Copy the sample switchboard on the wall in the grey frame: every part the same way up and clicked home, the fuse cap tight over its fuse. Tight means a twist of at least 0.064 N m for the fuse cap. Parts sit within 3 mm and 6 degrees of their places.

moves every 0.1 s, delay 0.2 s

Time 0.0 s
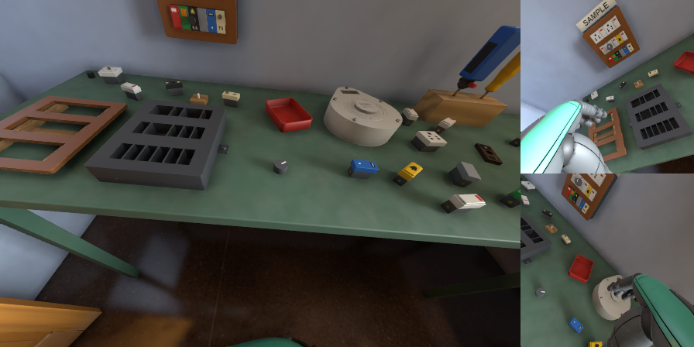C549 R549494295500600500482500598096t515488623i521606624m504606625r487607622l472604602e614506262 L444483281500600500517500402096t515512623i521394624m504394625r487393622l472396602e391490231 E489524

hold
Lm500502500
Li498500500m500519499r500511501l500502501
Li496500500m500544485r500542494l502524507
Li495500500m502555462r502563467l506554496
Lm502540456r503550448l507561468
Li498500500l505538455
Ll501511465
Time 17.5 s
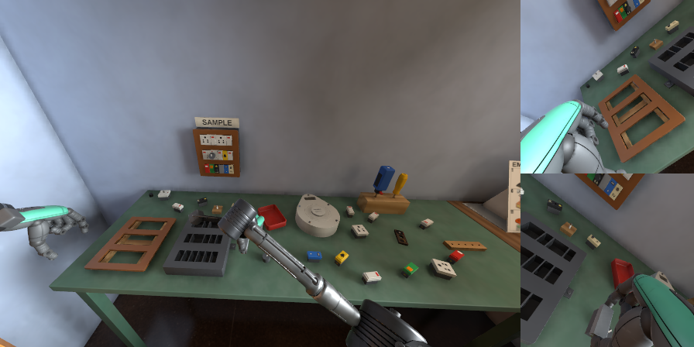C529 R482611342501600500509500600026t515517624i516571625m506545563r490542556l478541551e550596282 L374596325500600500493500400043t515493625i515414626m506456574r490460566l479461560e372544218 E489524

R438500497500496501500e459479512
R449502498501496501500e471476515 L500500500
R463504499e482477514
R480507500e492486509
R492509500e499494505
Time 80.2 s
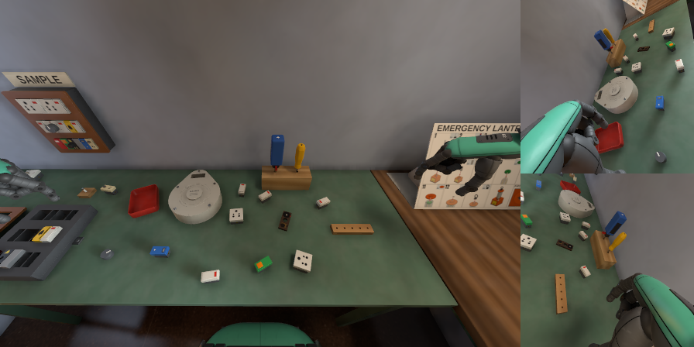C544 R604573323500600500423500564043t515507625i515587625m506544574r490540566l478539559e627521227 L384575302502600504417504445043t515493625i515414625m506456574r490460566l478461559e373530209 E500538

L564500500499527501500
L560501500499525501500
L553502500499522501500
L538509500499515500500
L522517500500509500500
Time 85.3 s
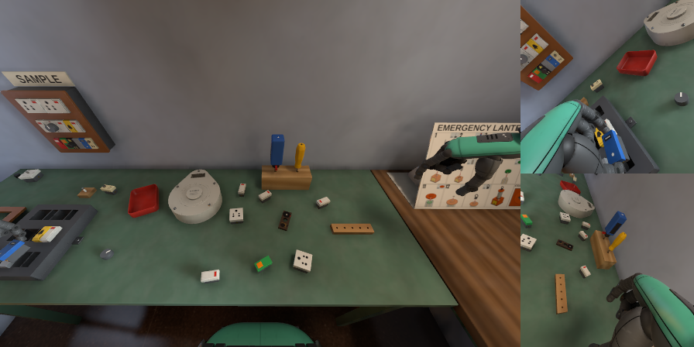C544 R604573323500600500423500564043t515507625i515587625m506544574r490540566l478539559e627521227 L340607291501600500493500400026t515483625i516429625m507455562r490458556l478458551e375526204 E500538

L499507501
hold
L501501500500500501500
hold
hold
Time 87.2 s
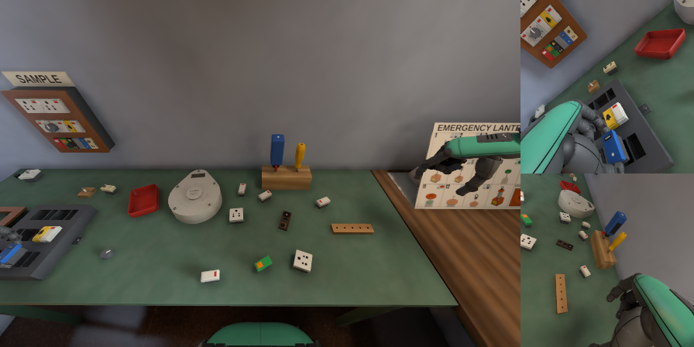C544 R604573323500600500423500564043t515507625i515587625m506544574r490540566l478539559e627521227 L336613293499600501501501400026t515483625i516429625m507455562r490458556l478458551e374527207 E500538

L499505500
L499504500
L500505500
L500505500
L500503500
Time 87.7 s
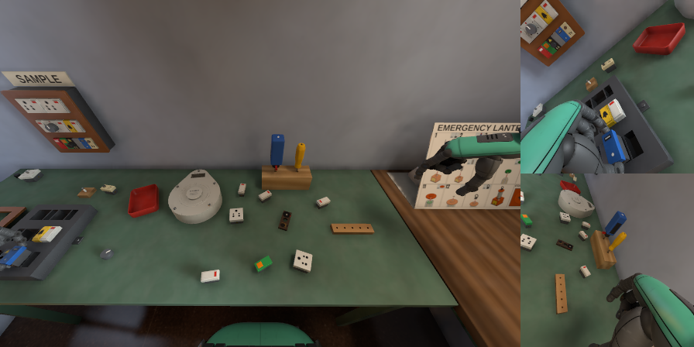C544 R604573323500600500423500564043t515507625i515587625m506544574r490540566l478539559e627521227 L335616293498600501501501400026t515483625i516429625m507455562r490458556l478458551e374528208 E500538

hold
hold
L500504500t502488499i501511498
L500507500t501500500i500501500
L500506500t500501500i500499500
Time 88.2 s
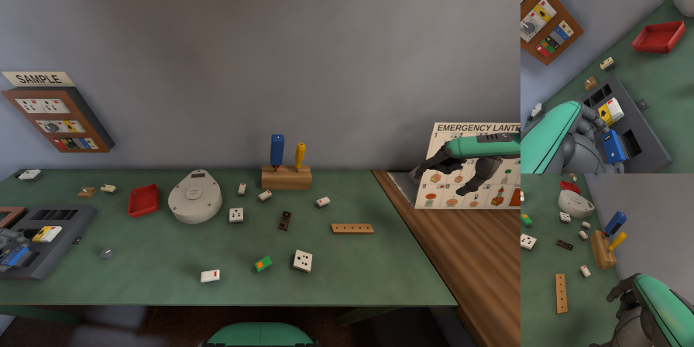C544 R604573323500600500423500564043t515507625i515587625m506544574r490540566l478539559e627521227 L335618293498600501501501400026t516483625i516429625m507455562r490458556l478458551e374529208 E500538

Lt499501500i500498500
L500497500t499501500i500498500
L500490502501500500500t500502500i500498500
L500484506504500500500t500506500i500492500m500501504r500500503l500501503
L501482512506500500500m500501506r500501504
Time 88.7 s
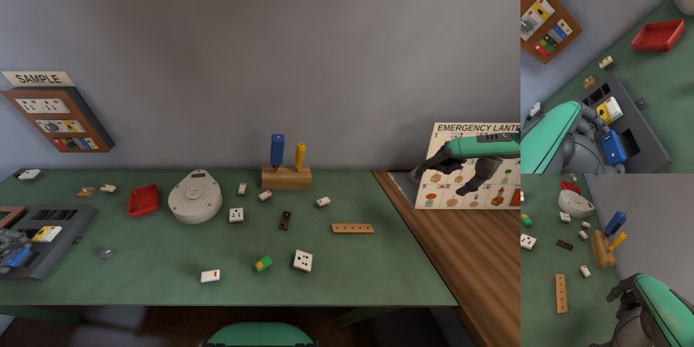C544 R604573323500600500423500564043t515507625i515587625m506544574r490540566l478539559e627521227 L335617293498600501501501400031t515487625i516426626m507455562r490458556l478458551e374529208 E500538

L502488517508500500500t500503499m500500506r500503505l501502506
L502495518509500500500t500499500m500500506r500501505
L501501513507500500500t500497500m500500506r500500504l500500503
L500504506r500499503l500500502
L500507502501500500500r500500502l500500502
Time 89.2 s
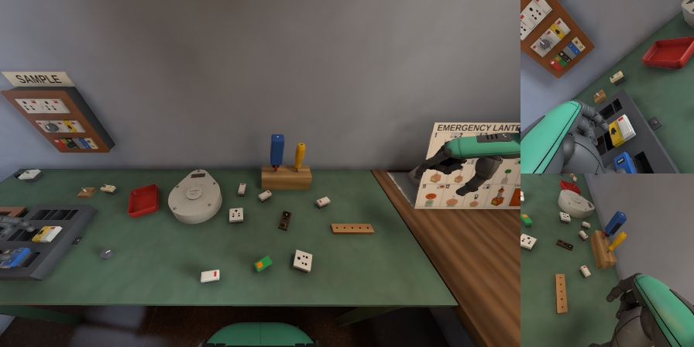C544 R604573323500600500423500564043t515507625i515587625m506544574r490540566l478539559e627521227 L336613301498599514501514401038t515490625i516419625m507456572r490460563l479460557e374531207 E500538

L500508500i499500500r500500502
L500511500
L500513500t499499500
L500512500
L500510500t499498500m500500501
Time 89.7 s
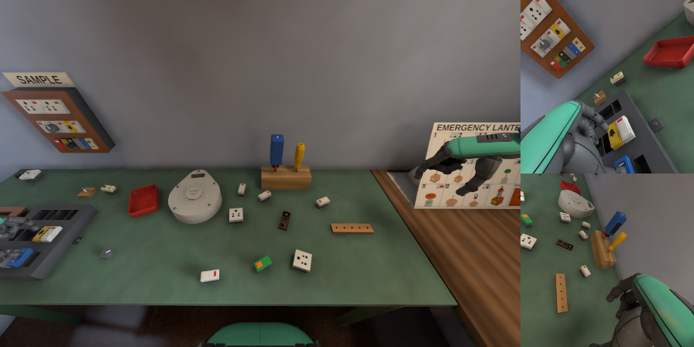C544 R604573323500600500423500564043t515507625i515587625m506544574r490540566l478539559e626521227 L335616302498599514501514401037t516489624i515419625m507456574r490460566l478460559e373533209 E500538

L500509500
L500509500t499497500
hold
hold
L500506500t498502501i500495500
L500501501t498503501
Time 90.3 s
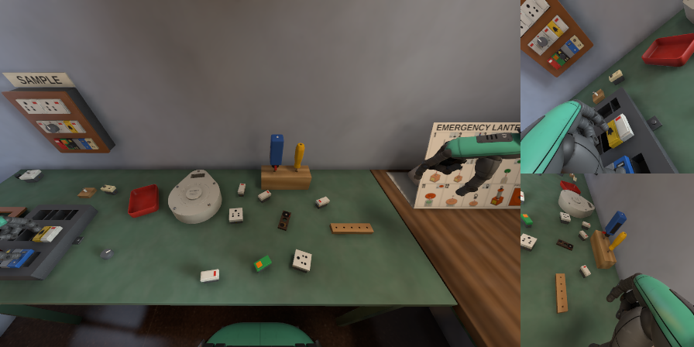C544 R604573323500600500423500564043t515507625i515587625m506544574r490540566l478539559e626521227 L335616302498599514502514401037t515489624i515419625m506456575r490459566l478460559e372533210 E500538

L501490503502499500500
L501478506501496500500t499504500
L503472513500490500500t500502500
L506474519499485499500t501501500
L507477523498483499500
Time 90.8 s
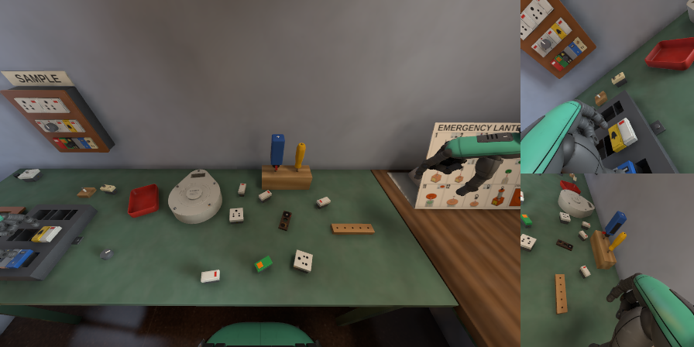C544 R605573323500600500423500564043t515507625i515587625m506544574r490540566l478539559e627521227 L336610303497599514506514401043t514493625i515414625m506456575r490459566l478460559e374528208 E500538

L506485525498483499500
L506493525498483499500
L507497524498483498500
L506497524499483499500
L506496526499482499500
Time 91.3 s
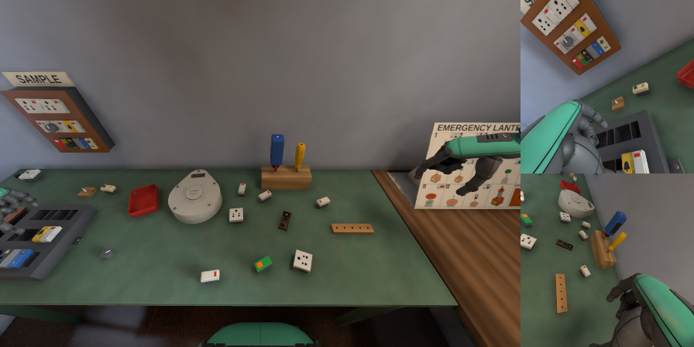C544 R604573323500600500423500564043t515507625i515587625m506544574r490540566l478539559e627521227 L339602315495599509534510407044t515494625i515414625m506456575r490459566l478460559e374516220 E500538

L508499537498475499500
L509503550497466498500
L509511556497462497500e504584555
L510520555497462497500e520581569
L513525552498465497500e534562576
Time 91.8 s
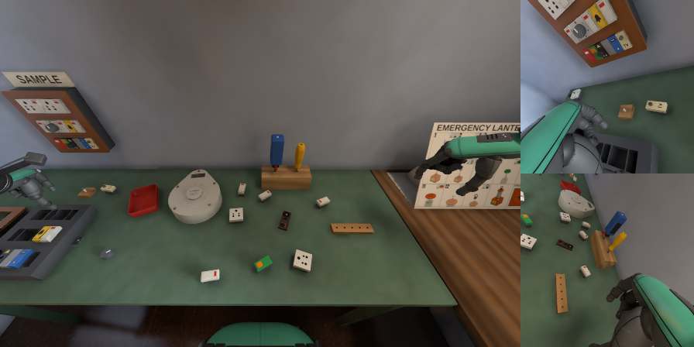C544 R604573323500600500423500564043t515507625i515587625m506544574r490540566l478539559e627521227 L343602335496600504572506431044t515494625i515414625m506456575r490459566l478460559e372540237 E500538

L514528547498468498500
L512523536498476499500
L509515521499486500500
L503506509500494501500
L500502503
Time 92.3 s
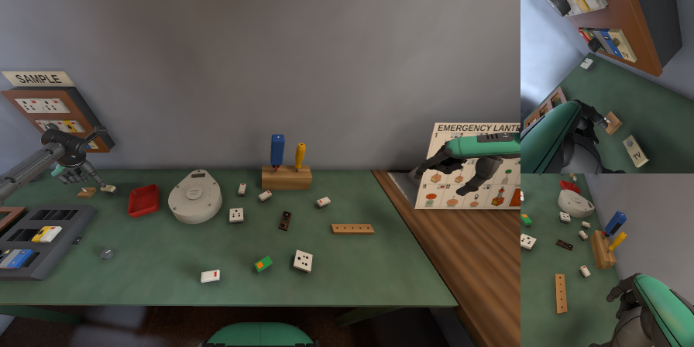C544 R604573323500600500423500564043t515507625i515587625m506544574r490540566l478539559e627521226 L347614357501600500598499479044t515494625i515414625m506456575r490459566l478460559e390560269 E500538

hold
L501500500500500500500
L501500500
L501505500t500497500i500504500
L503513500500499500500
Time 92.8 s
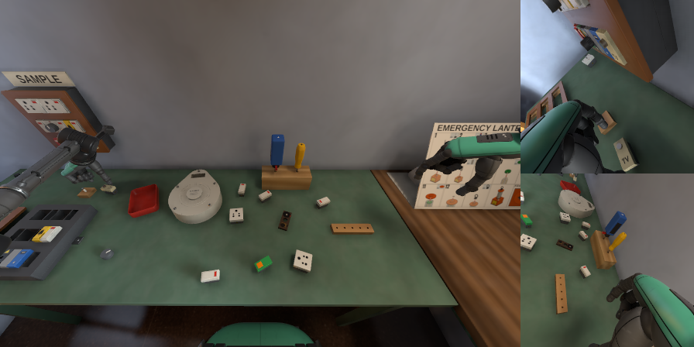C544 R604573323500600500423500564043t515507625i515587625m506544574r490540566l478539559e627521227 L348615359500600500598500482044t515494625i515414625m506456575r490459566l478460559e391560271 E500538

L504519499i500505500
L503521499500499500500t500498500i500505500
L501518500t500498500i500505500
L501511500t500498500i500505500
L500505500t500497500i500505500
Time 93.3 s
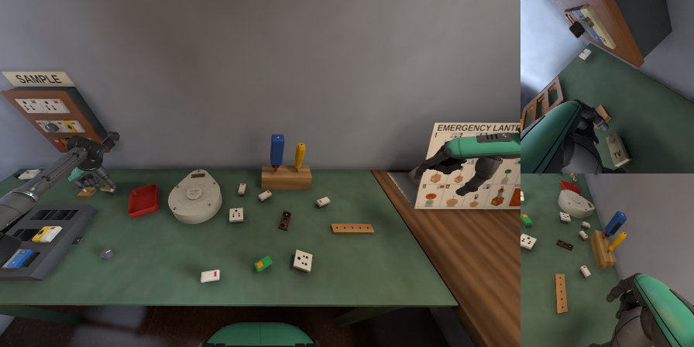C544 R604573323500600500423500564043t515507625i515587625m506544574r490540566l478539559e627521227 L349623359500600500599500483037t515490625i515420625m506456575r490459566l478460559e394563272 E500538

Lt500497500i500505500
Lt500496500i500506500
Lt500496500i500506500
Lt500496500i500506500
Lt501496499i501505499
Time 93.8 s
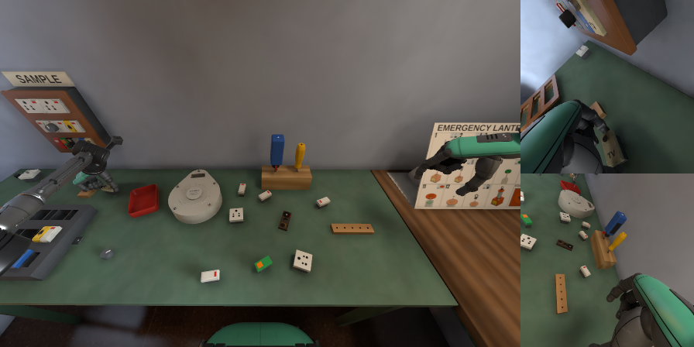C544 R604573323500600500423500564043t515507625i515587625m506544574r490540566l478539559e627521227 L349625359500600500599500483029t515486625i515428626m507456575r490459566l478460559e394563272 E500538

L500498499t501487498i502512497m500500497r500500498l501500498
L500495499t502479496i503519494r500500497
L500487499t502477496i503521494m500500497l501500497
L500475498500501500500t501476496i502522494m500500497r500500497
L498465491500506500500m500500497r500500497l500500498
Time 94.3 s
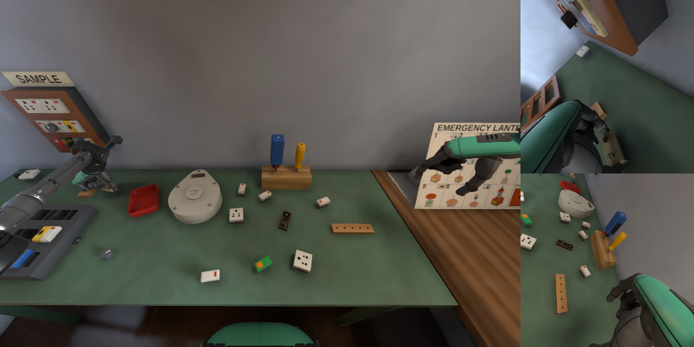C544 R604573323500600500423500564043t515507625i515587625m506544574r490540566l478539559e627521227 L349624359500600500599500483026t515485624i516430625m507456572r490460564l479460557e393563271 E500538

L496461479500513500500m500500497l500500498
L492466463500521500500t502477495m500500497r500500497l500500498e458476443
L491476450500529500500e456459428
L491486442500534499500i504522493m500500497r500499497l500499498
L493493439500536499500
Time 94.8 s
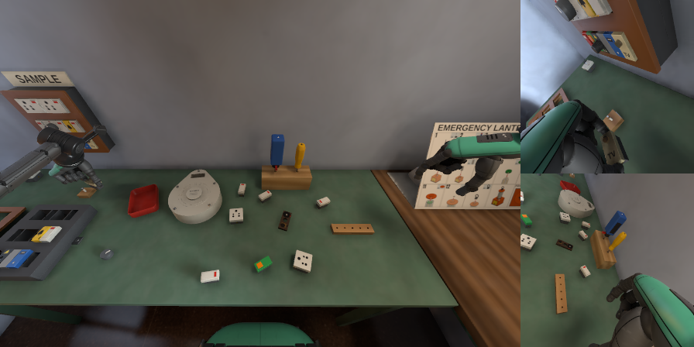C544 R604573323500600500423500564043t515507625i515587625m506544574r490540566l478539559e627521226 L348607348499600500592501462026t515484625i514430626m507456567r490460560l479460554e376552249 E500538

L494497442500535498500t501478495m500500497l500499498
L495499449500531498500m500499498r500499498e504435464
L494499455500527498500
L494499458501525499500
L492498461501523500500m500500499r499498499l500499499e506488471
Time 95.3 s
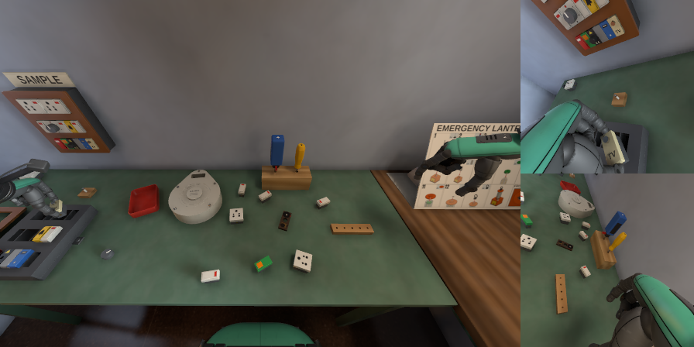C544 R604573323500600500423500564043t515507625i515587625m506544574r490540566l478539559e627521227 L345605317500600499551499414027t515484624i515431625m507455563r490458556l478459551e373517224 E500538

L492498464501522500500e503506466
L495499465500522499500e502516465
L495505466500521499500
L496512469500520500500
L497514480501514500500
